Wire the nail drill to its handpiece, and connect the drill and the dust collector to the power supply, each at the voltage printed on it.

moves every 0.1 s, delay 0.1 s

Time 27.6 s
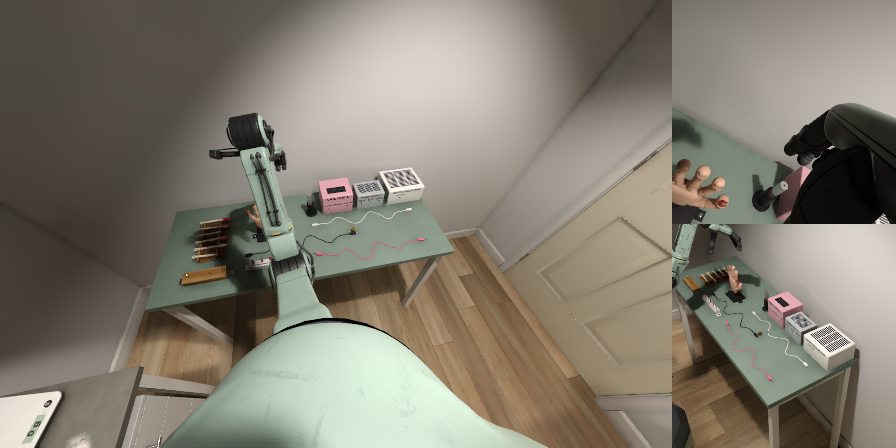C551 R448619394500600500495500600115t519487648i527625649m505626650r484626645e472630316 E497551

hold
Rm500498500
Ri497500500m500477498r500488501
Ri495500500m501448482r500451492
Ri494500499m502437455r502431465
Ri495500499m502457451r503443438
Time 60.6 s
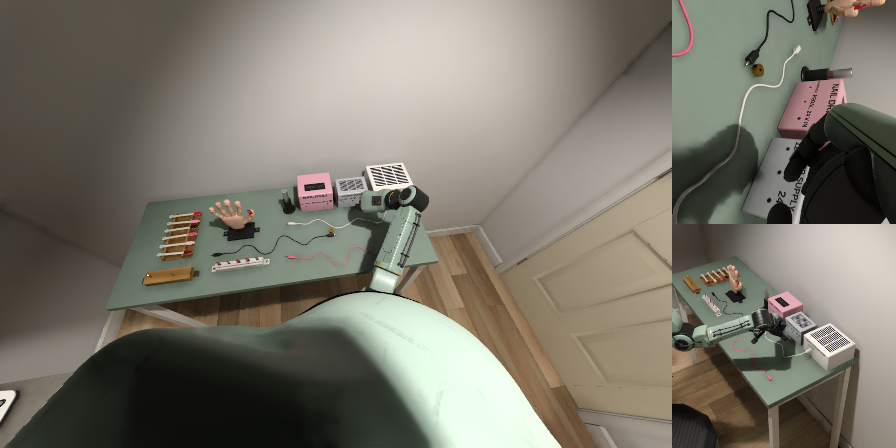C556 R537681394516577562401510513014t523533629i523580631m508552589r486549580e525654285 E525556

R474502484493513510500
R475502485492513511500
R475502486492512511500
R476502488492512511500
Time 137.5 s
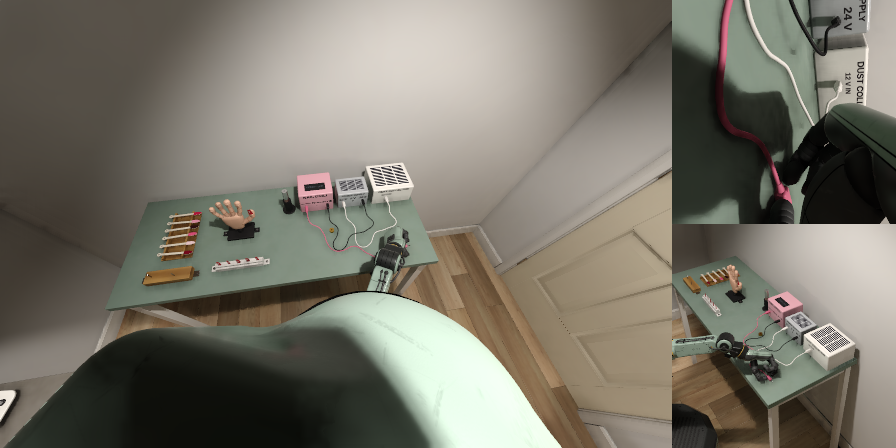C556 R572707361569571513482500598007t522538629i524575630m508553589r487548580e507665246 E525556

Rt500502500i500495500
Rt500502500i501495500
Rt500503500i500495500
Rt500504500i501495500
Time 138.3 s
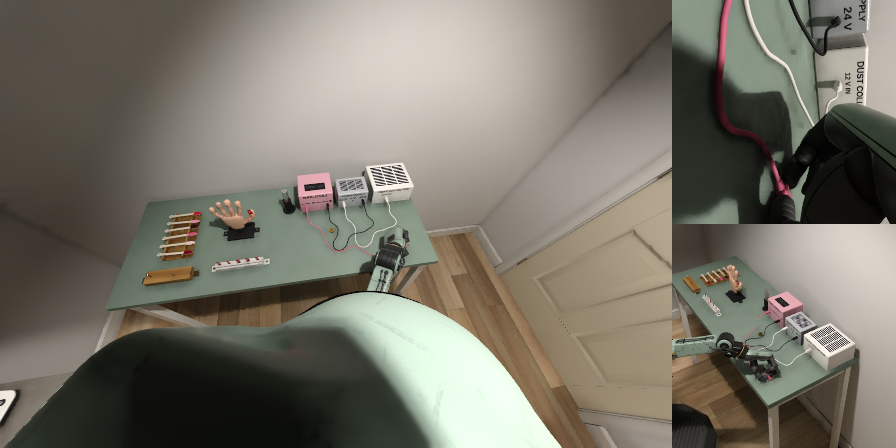C556 R572707361569571513482500598000t522542628i525569630m508553588r487548579e507665246 E525556

Rt503520490m500500496r500500497
Rt503520489i504480488m500500496r500500497
Rm500500496r500500497
Rm500500496r500501497
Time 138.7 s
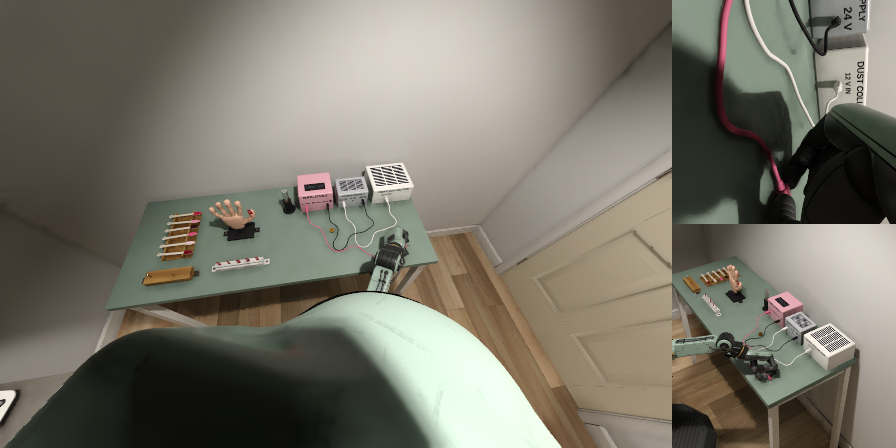C556 R572707361569571513482500598000t522543628i524569630m508553583r487548574e507665246 E525556

R500502499m500500496r500501497
R500498499
R500494499m500501497r500501497
R500490499t503518490i503482489
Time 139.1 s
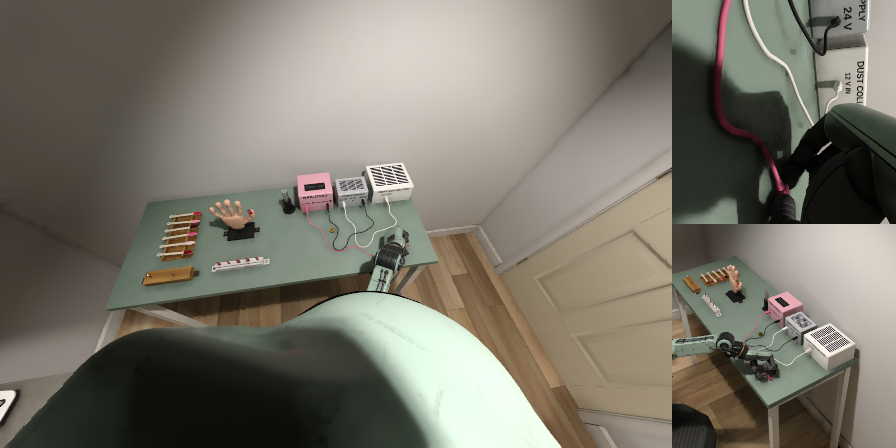C556 R572706361569571513482500598000t522543628i525569630m508553578r487549570e506665246 E525556

R499485499t502514493i502485492m500501498r500501497
R498479500t502510495i502489494m500501498r500501498
R493474500500501502500t502508496i502491495r500502499
R485471498500501505500
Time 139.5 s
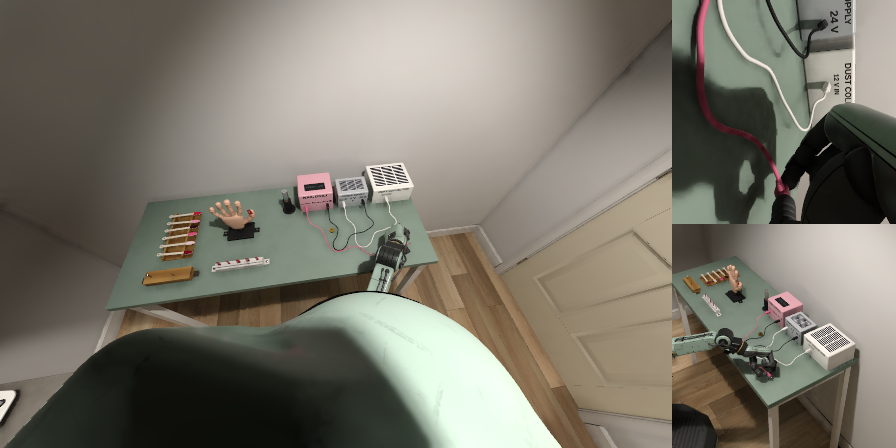C556 R572700360569571513482500598000t522542628i525569631m508554575r486551567e506665246 E525556

R473473496499501508500t502510495i501490494m500500501
R461479494499501511500t502512494i502488493
R454483493499502513500t502514493i502486492
R451485493498502515500t502516492i502484490
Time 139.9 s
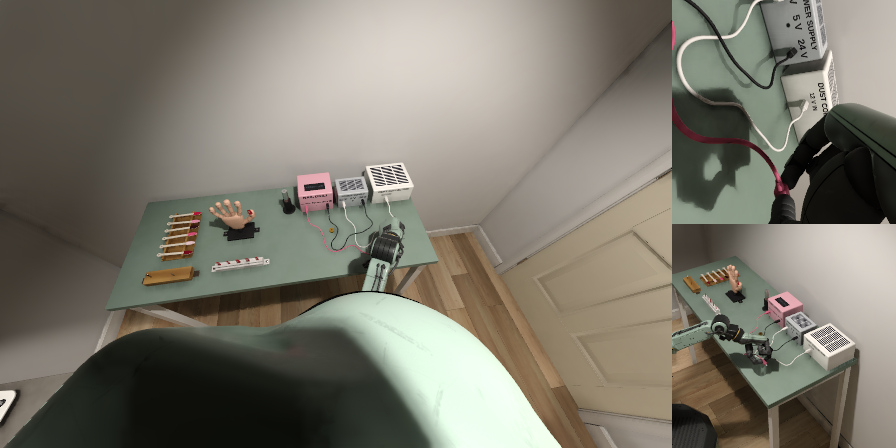C556 R560689359561578512483498599000t522542628i526568631m508555575r486552567e506665245 E525556

R451486495498502516500t503518490i503482488
R452486497498502517500t504520489i504480487
R453485502498502518500
R453484508498502519500
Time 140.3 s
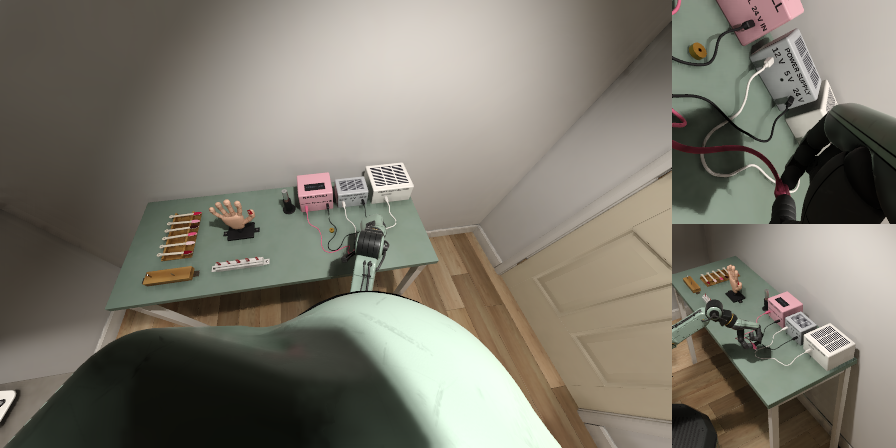C556 R537683356542590509487497599000t522542628i524569631m508555575r486552567e506665245 E525556

R454485512498502519500
R456484514498502519500
R457484514498501519500
R457485514498501519500
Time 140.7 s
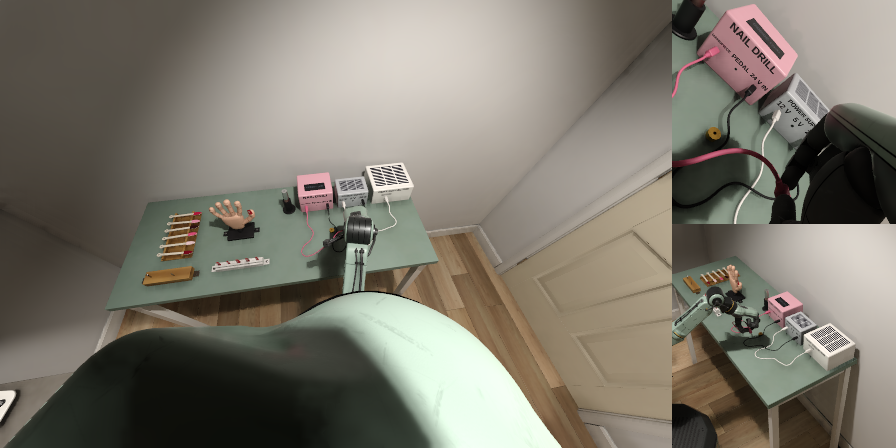C556 R516676360516598506491496599000t522542628i524569631m508555575r486552567e506664254 E525556

R457485515499502519500
R457485516499502519500
R459485518498502519500
R462485522498502519500
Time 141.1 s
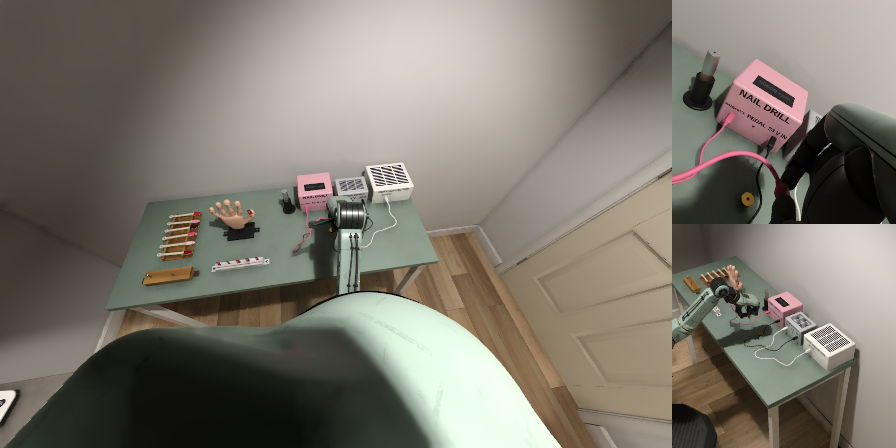C556 R496669367489599504494496600000t522542628i524569631m508555575r486552567e506662264 E525556

R466486529499502519500
R470486536499502519500
R473486541499502519500
R474486543499502518500
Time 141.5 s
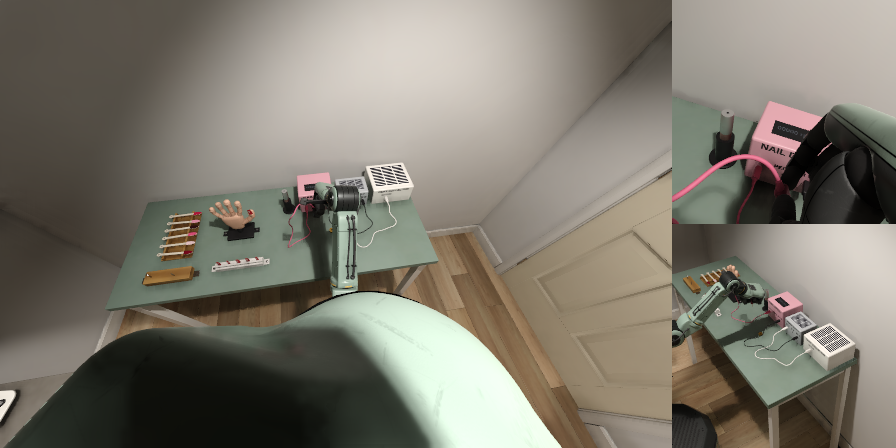C556 R480663379463593502498497600000t522542628i524569631m508555575r486552567e506659276 E525556

R475486543500502516500
R475486542500502515500
R477489538500502513500
R479493535500502511500
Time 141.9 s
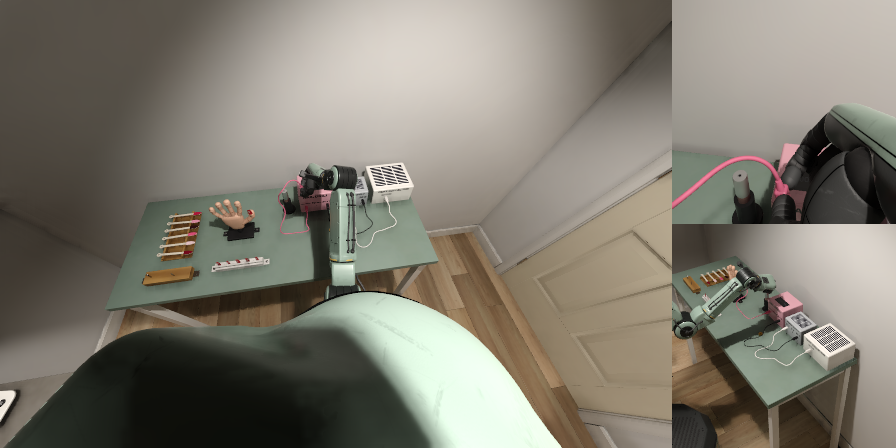C556 R467656398441581501500500600000t522542628i524569631m508555575r486552567e505653291 E525556

R484502528500502509500
R489513519501502507500
R494519510501502505500
R498519505
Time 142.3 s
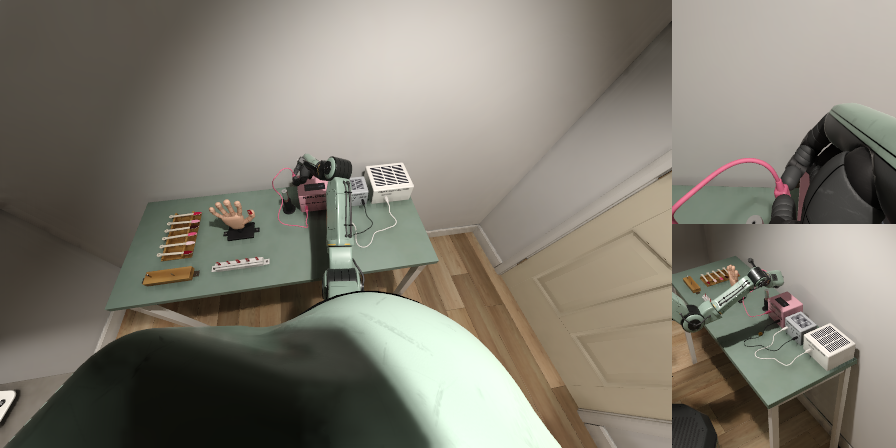C556 R460657410431572501502501600000t522542628i524569631m508555575r486552567e504648298 E525556

R500515502
Rt503516491i503483489
Rt503513493i503486491
Rt502509496i501490494m500500499
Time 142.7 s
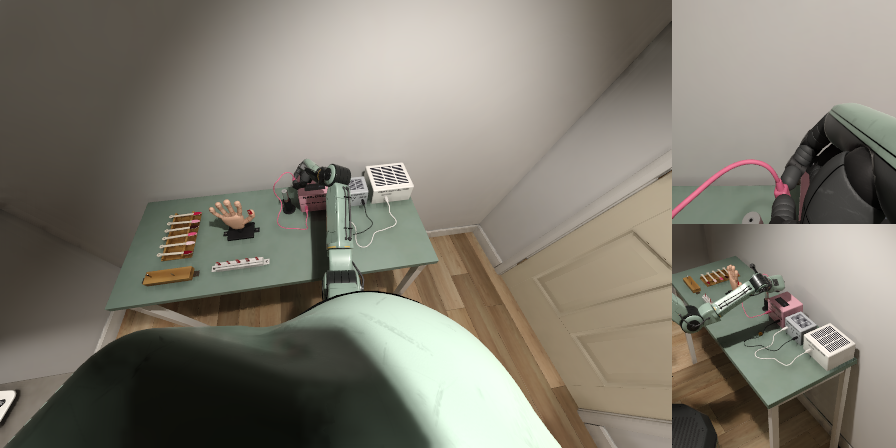C556 R459663411429571502503500600000t522542628i526568631m508555575r486552567e504649297 E525556

Rt502508496i500491494
hold
Rm500500501
hold
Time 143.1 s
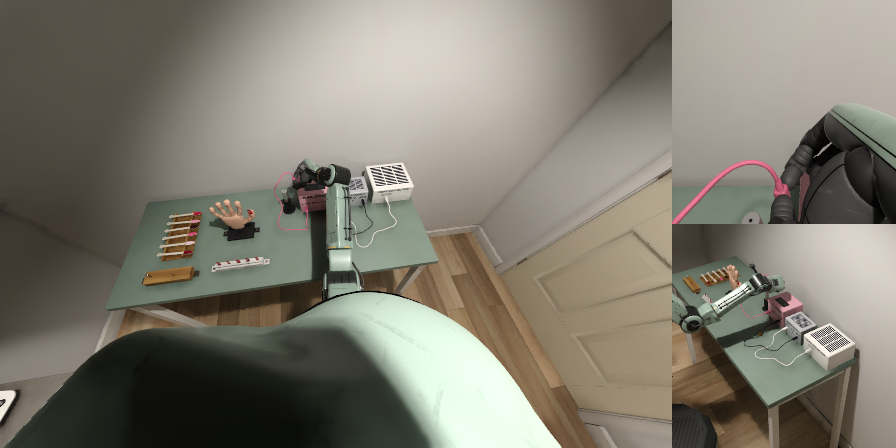C556 R459663411430571502503500600001t523542628i525568630m508555574r486552567e504649297 E525556

hold
hold
hold
R493501500
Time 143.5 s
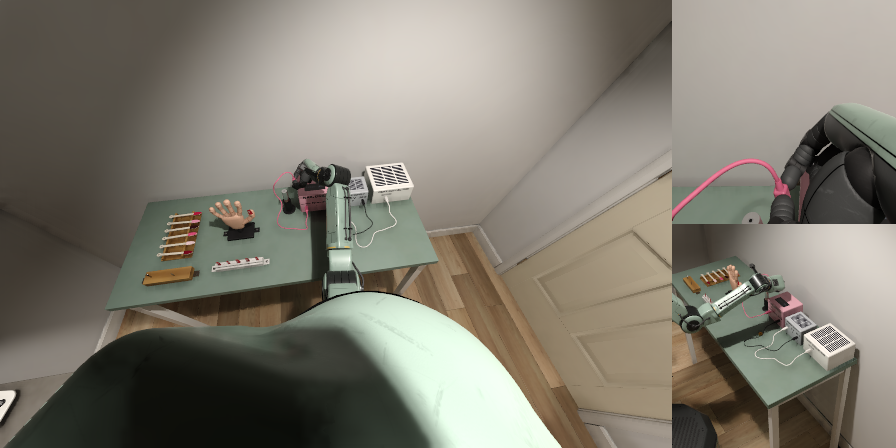C556 R459663411430571502503500600001t523542628i525568630m508555576r486552567e504649297 E525556

R485503500
R480504500
R478506500
R481507500500500501500
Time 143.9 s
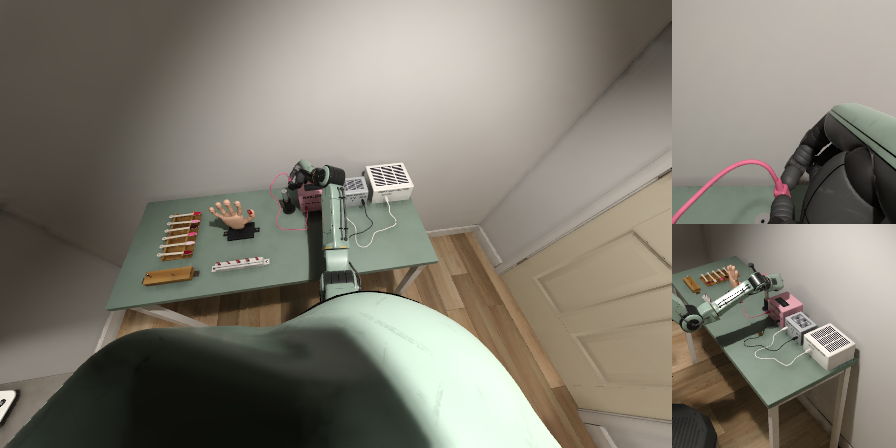C556 R453664411429571502503500600001t523542628i525568630m508555576r486552567e502649297 E525556

R485508499
R491509499
R495508500
R498504500
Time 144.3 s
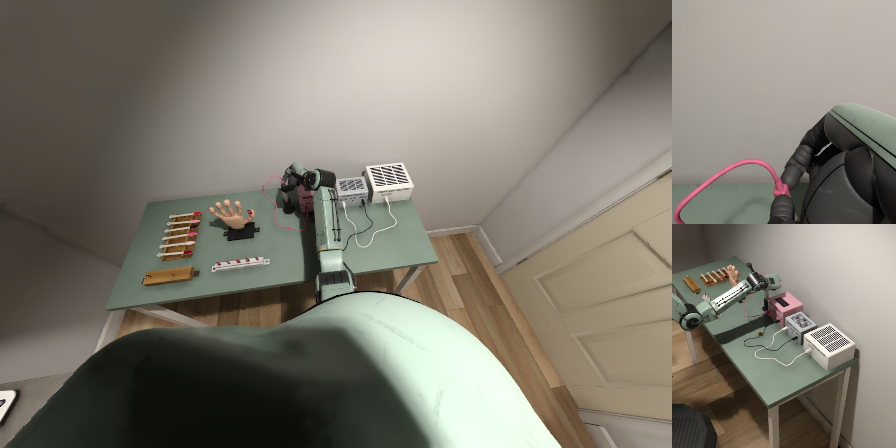C556 R447668411429570502503500600001t523542628i525568630m508555576r486552567e499649296 E525556

R499501500
hold
hold
R501501500
R501503501
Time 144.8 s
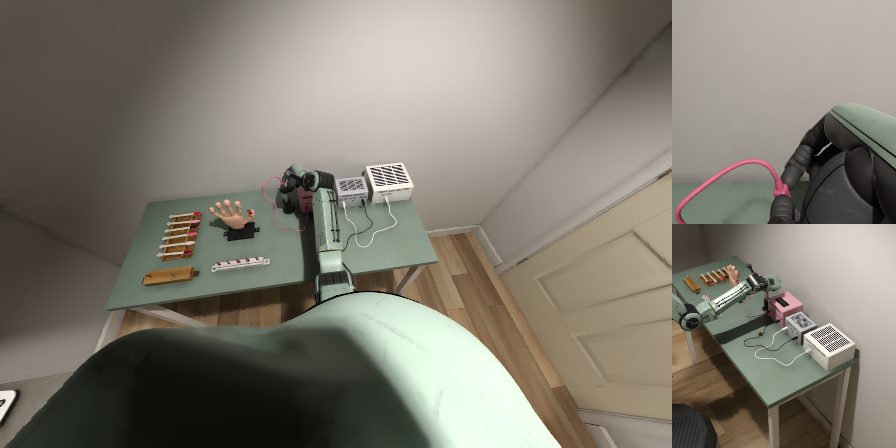C556 R446669411429570502503500600001t523542628i525568630m508555576r486552567e499649296 E525556

R500504500
R500503500
R500503500
R500503500501500499500
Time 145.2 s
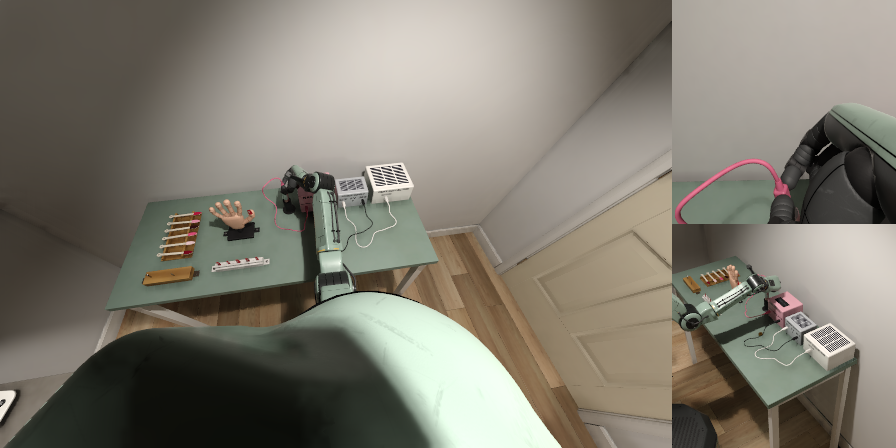C556 R446671412429570502503500600001t523542628i525568630m508555576r486552567e499649296 E525556

R500503500
R500503499500500500500
R500503499
Rt501511496i502489494
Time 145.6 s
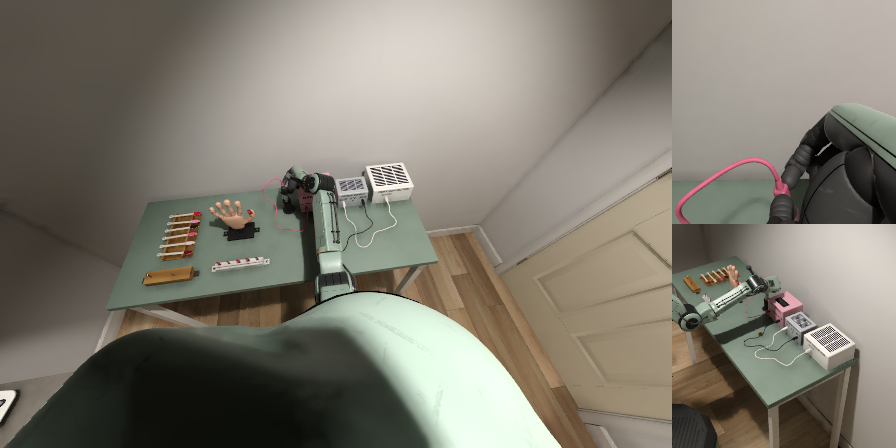C556 R446671412429571503503499600001t524541628i525568630m508555576r486552567e499650296 E525556

R500502500t501513494i502487492
Rt501515493i502485491
Rt502518492i504484490
Rt502519490i503482488
